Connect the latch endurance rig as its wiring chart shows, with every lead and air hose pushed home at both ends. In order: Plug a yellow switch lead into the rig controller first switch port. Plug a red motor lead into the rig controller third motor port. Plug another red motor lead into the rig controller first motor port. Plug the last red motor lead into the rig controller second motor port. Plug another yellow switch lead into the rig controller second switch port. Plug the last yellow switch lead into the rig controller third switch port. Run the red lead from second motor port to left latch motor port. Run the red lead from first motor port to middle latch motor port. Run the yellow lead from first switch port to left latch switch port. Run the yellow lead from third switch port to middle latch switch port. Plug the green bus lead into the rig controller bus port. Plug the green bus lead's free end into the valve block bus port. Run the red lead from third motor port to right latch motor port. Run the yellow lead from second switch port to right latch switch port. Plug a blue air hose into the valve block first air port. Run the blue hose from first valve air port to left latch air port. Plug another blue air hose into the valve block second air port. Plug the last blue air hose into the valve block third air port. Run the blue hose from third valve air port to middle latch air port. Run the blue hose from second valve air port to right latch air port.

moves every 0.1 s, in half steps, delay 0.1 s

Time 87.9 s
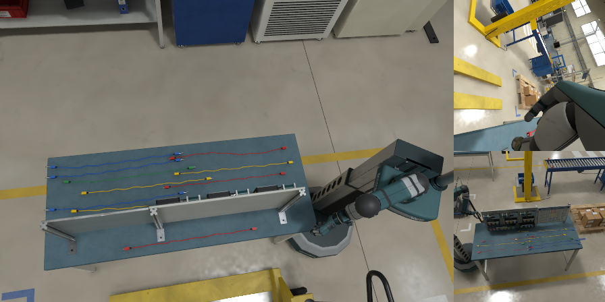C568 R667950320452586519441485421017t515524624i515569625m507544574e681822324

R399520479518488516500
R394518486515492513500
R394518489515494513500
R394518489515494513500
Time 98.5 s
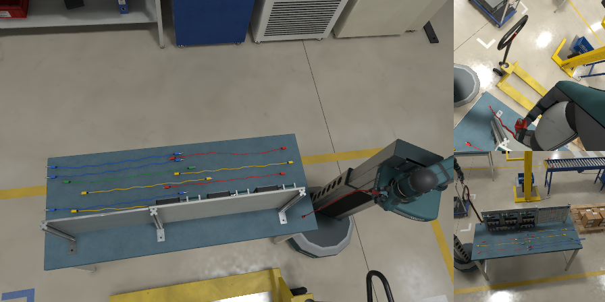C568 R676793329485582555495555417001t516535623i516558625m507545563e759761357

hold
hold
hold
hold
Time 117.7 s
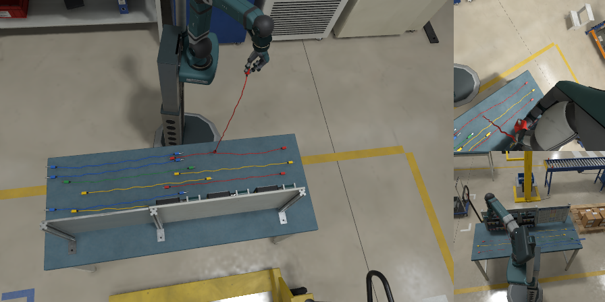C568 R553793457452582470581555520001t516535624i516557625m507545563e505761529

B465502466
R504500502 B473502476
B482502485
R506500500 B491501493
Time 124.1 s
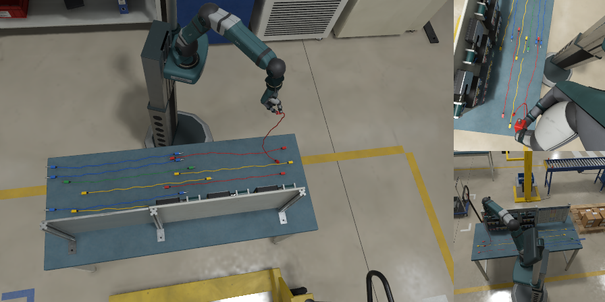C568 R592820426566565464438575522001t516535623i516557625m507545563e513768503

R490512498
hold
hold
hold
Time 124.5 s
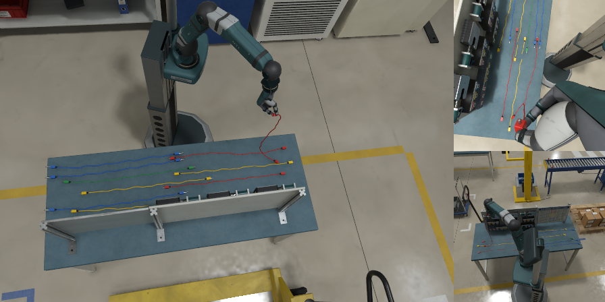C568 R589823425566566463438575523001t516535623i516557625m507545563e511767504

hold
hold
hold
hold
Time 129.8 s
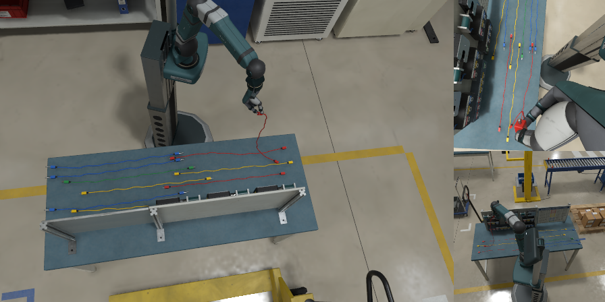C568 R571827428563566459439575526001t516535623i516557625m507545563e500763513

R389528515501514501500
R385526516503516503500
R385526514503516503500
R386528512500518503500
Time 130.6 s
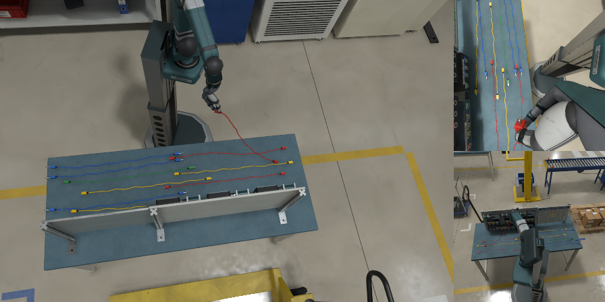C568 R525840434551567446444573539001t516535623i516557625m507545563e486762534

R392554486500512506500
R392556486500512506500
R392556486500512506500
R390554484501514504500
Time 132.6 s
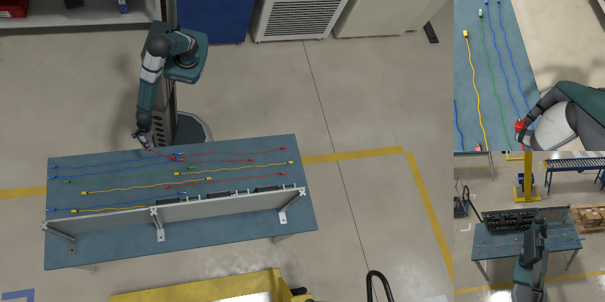C568 R441921415535575444442564550001t516535623i516557625m507545563e462787472

R455608481501496501500
R458610481501496501500
R460610483500494503500
R464610484500494503500
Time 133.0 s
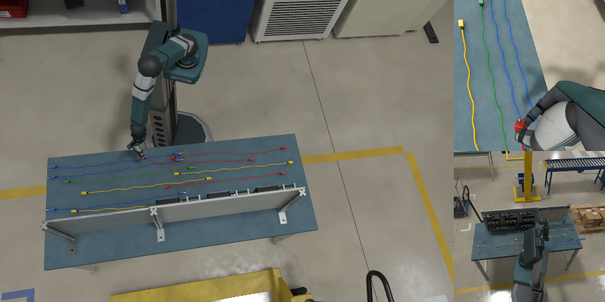C568 R433944411537577447440563549001t516535623i516557625m507545563e452807461

R469600487
R476588492
R483572496
R489556500
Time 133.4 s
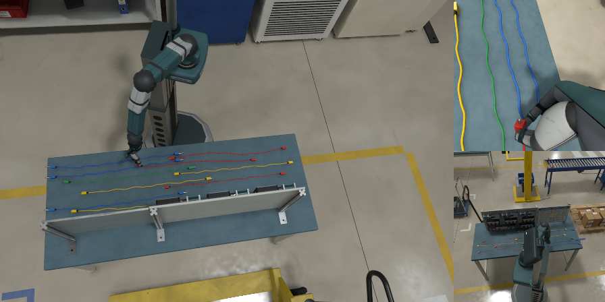C568 R426965408537577448438562548001t516535623i516557625m507545563e446826456

R494532500
hold
hold
hold
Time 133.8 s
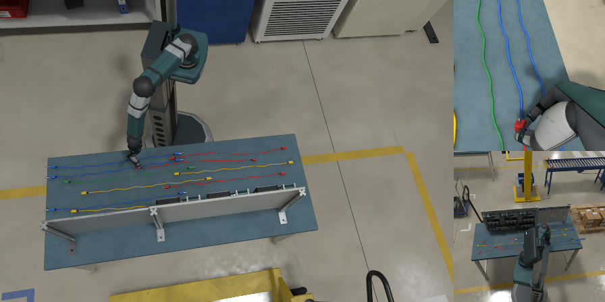C568 R425972408537577448438562548001t516535623i516557625m507545563e445834455

hold
hold
hold
Rt502518494i504481492
Rt500502500i500498500
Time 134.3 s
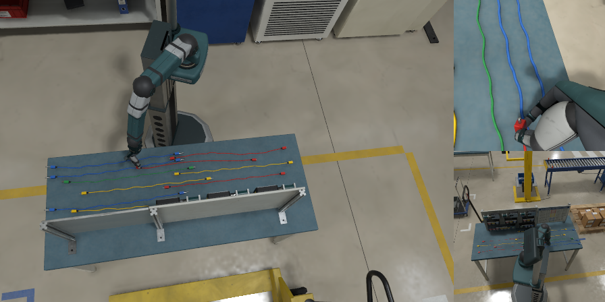C568 R425972408537577448438562548001t516535623i516557625m507545563e445834455

Rt500498500i499502500
Rt500496499i496503499
Rt499491500i498508499m500499502
Rt499490500i498510499m500500502
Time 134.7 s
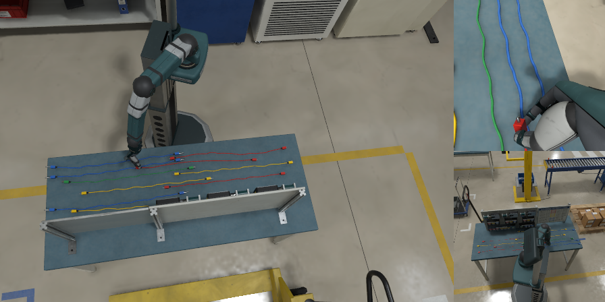C568 R425972408537577448438562548005t517533624i517560625m507545563e445834455

Rt499494501i499507500m500499507
hold
Rm499500506
Rt500501500m499500502
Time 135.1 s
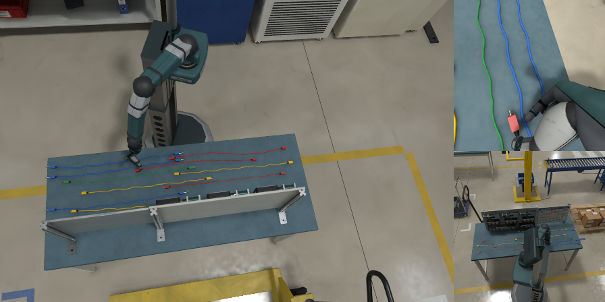C568 R425972408537577448438562548017t515524624i515569625m507544569e445834455

Rm500500502
Rm500500502
Rm500500502
R498488504m500500502
R494460508m500500502
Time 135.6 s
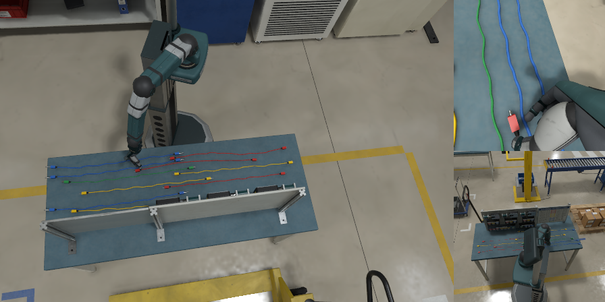C568 R425972408537577448438562548017t515525624i515569625m506544573e445834455

R495436513t500502500i500499500m500500501
R505428517497498503500t500507499i500494499m500500499
R532442517493490507500t500502500i500498500m500500501
R572472516487478509500t500510498i501490498m500500498
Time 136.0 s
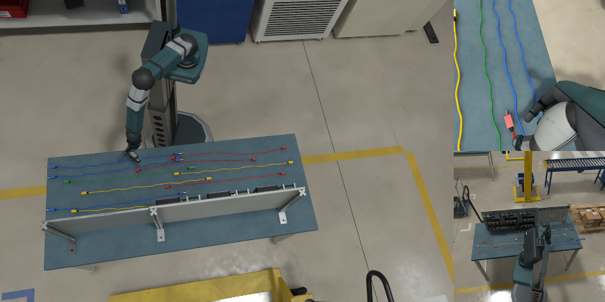C568 R425959411536576447436562546011t516528624i515566625m506544573e445823458

R600498514482468513500t500501500i500499500m500500501
R613510513481462515500t500508498i501492498m500500499
R614512512480460516500t500497501i500503501m500500501
R614512512478460515500t500505499i500495499m500500499
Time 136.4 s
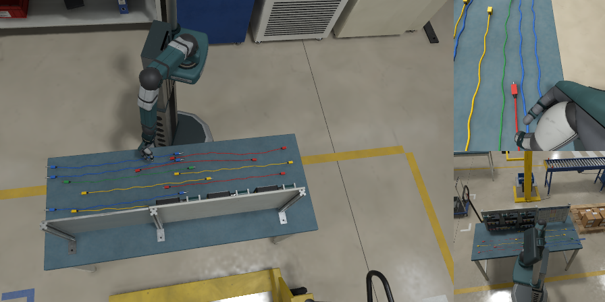C568 R446958414542574447422559521003t516534623i516561624m506543573e454817455

R616512513478460515500t500497501i499504501m500500501
R617512512478460515500t500504499i500496499m500500499
R616512510478458515500t499495501i499503501m500500501
R616512510477458513500
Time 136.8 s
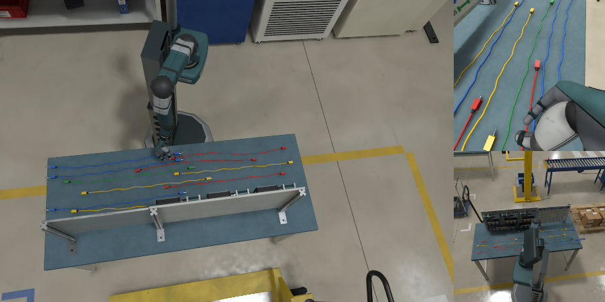C568 R469961417549571449414550488002t516534623i516560624m507543573e466822449

R617512512475458512500
R617514512475458512500t500498501
R610512510477460510500
R599510510478464509500
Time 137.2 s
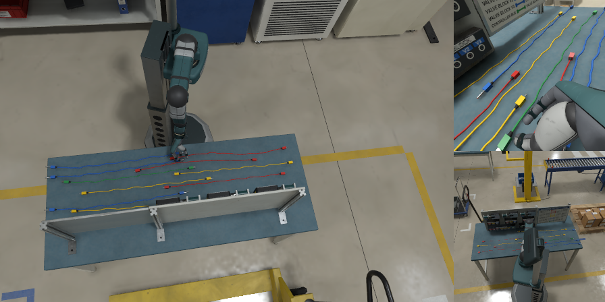C568 R493963420557568454419537454009t515530624i515563625m507543574e483831443

R575508507484474506500
R538504503491486502500
hold
R503500500
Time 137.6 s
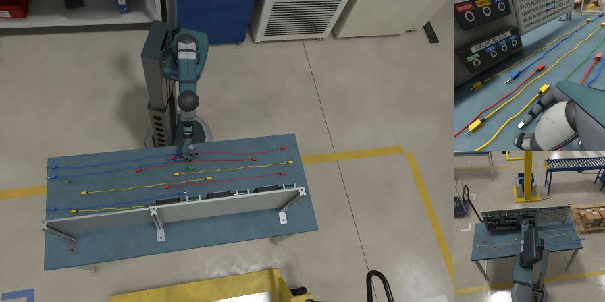C568 R505964421561566457426528439009t515529625i515563625m507543574e494838442

hold
hold
hold
B508500500
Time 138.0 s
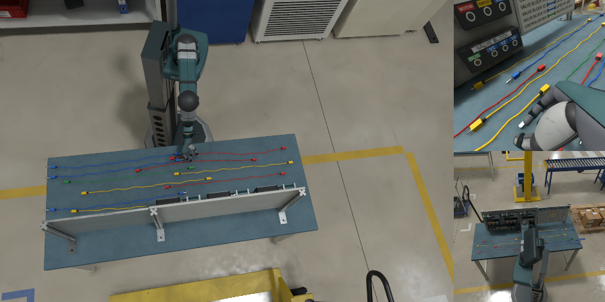C568 R505964421562566457426529439009t515529625i515563625m507543574e495838442

B523500500
B538500500
B548500500
B552500500
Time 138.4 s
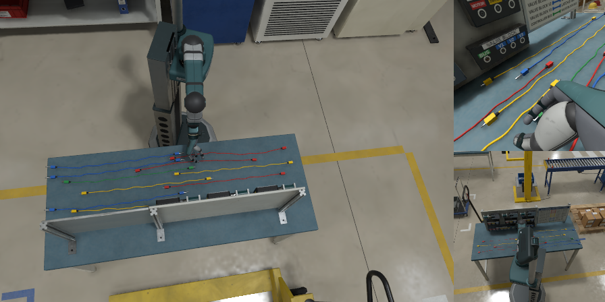C568 R516964419562566457427529439009t515530625i515563625m507543574e503838441

B548500500
B537500500
B522500500
hold
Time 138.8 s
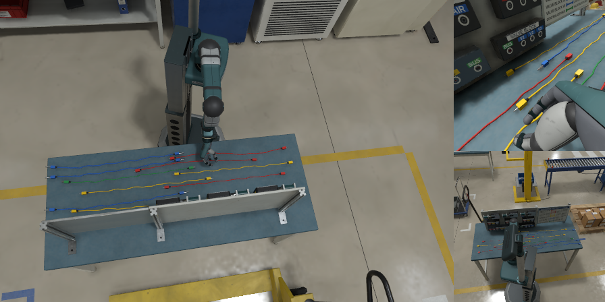C568 R534964415561566457426528439009t515529625i515563625m507543574e522838437

hold
hold
hold
hold
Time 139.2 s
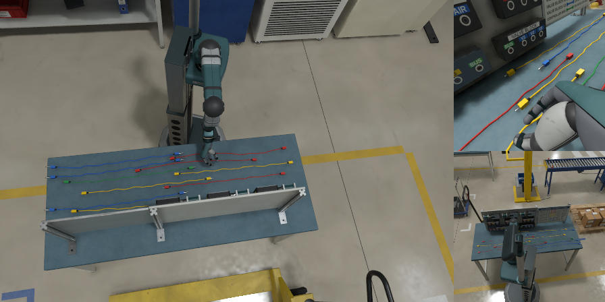C568 R534964415562566457426529439009t515529625i515563625m507543574e524838437

R535502503497490500500
R571502506494478503500
R600504508491470502500
R613504510491466502500
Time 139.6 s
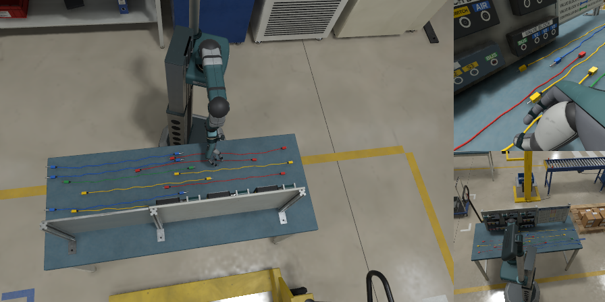C568 R544965416565566462433526431009t515530625i515563625m507543574e530839437

R616504510490466501500
R616502510490466501500
R618502511490468501500
R620504512490468501500
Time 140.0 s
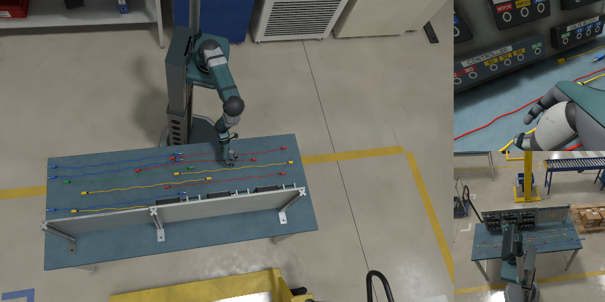C568 R568965418572565474452520415009t515530625i515563625m507543574e547841441

R618504511492470500500
R618504511490472498500
R617502512490472498500
R617504512490474498500
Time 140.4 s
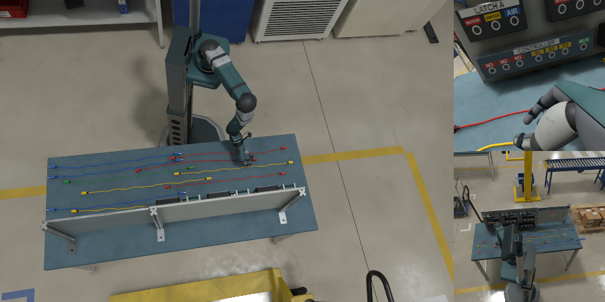C568 R593966420576563486471513405009t515530625i515563625m507543574e562844448

R616504510490474498500
R616502510490476498500
R617502512490476498500
R613504513490478498500
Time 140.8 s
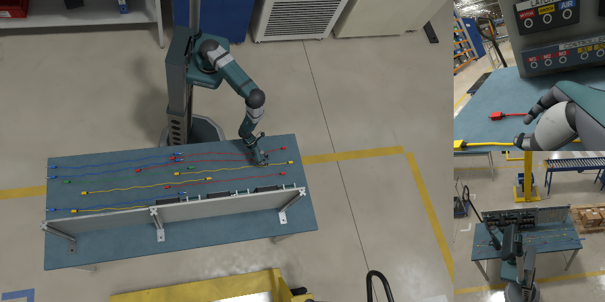C568 R618967423579562495489506401009t515530625i515563625m507543574e574847456

R601502510492482497500
R583502508493486498500
R548500505496492498500
hold
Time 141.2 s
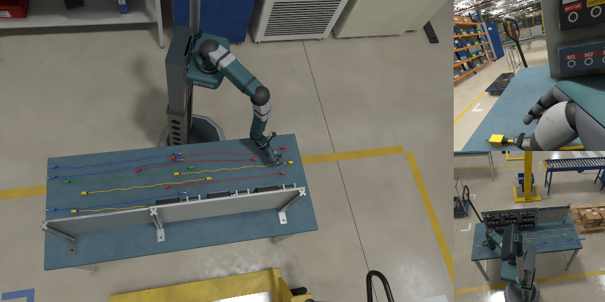C568 R638968425579561502502500400009t515530625i515563625m507543574e581851464

R500500500
hold
R500500500
hold
R514506501500498500500
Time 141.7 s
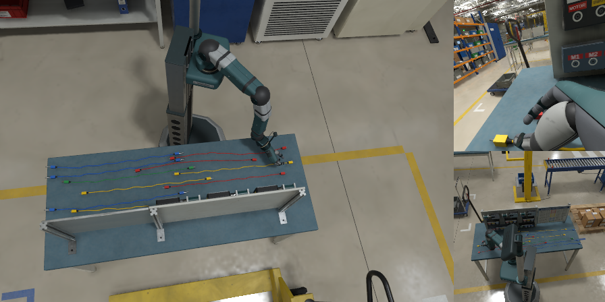C568 R638968425580560502502500400009t515530625i515563625m507543574e581852464

R537518502500496500500
R554530502500494500500
R557534502500494500500
R542532502500494500500
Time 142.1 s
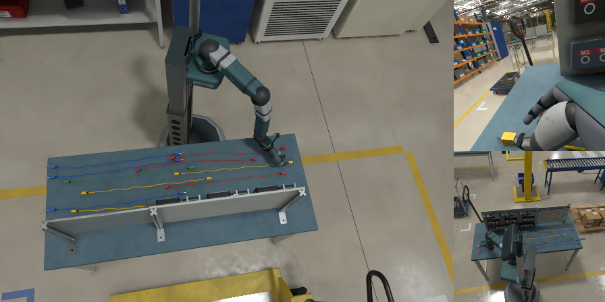C568 R645971425580560504505500400009t515530625i515563625m507543574e583857466

R525532501
R511524500
hold
hold
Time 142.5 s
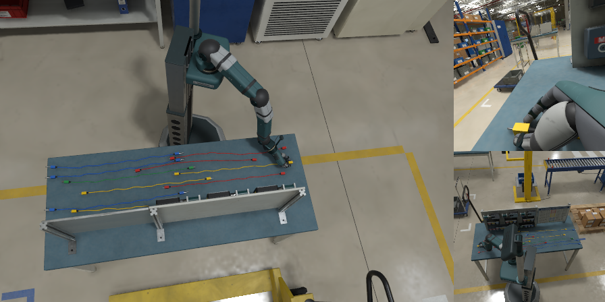C568 R652978426580560506508500400009t515530625i515563625m507543574e583865469

Rt499506500i500497501
hold
Rt500506500i501495500
Rt500506500i501493500
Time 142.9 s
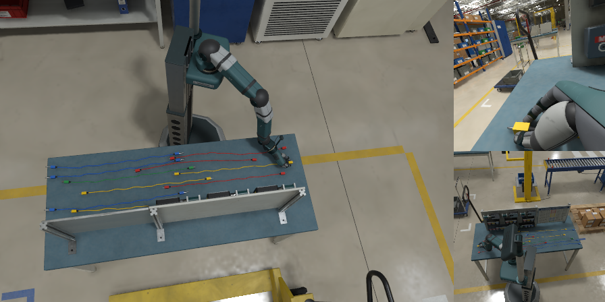C568 R652978426580560506508500400004t515533625i515562626m507543574e583866469

Rt500506498i501493498
Rt501516494i503483494m500500498
R500502500t502521491i504479491m500500497
Rt501514495i502487495m500500497
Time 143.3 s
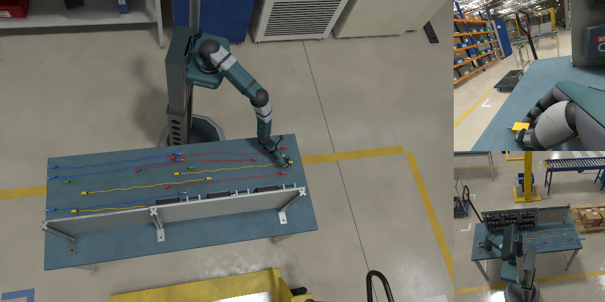C568 R652978426580560506508500400001t516535625i516559626m507543574e583866469

R500496500m500500497
R500480500m500500497
R500460500t501513496m500500497
R500448500
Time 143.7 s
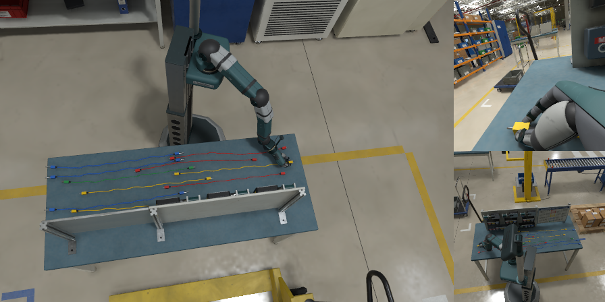C568 R652976426580560506508500400001t515536624i516559626m507544569e583864469

R500448500m500500497
R500468500
R501488501
Rm500500497
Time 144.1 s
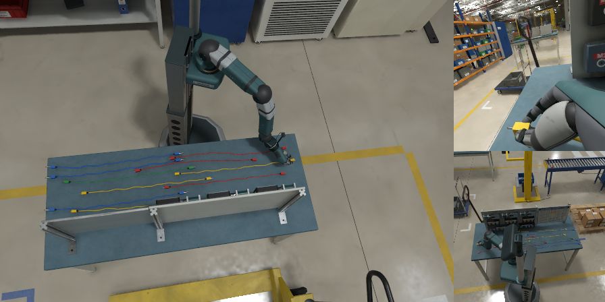C568 R651967426580560506508500400001t515535624i516559626m507544566e584854468

hold
R500500500
R493500495501502499500t502515495i502486495m500501499
R468498483514514495500t502516494i502484494
